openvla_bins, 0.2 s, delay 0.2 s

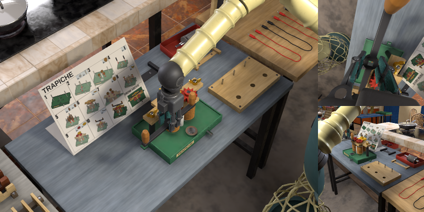R 38 55 1585, 0 66 75, -72 -52 46, 37. Base. Camera 1407, 0 -66 -75

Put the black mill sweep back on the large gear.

129 93 141 129 127 127 63 128 128 128
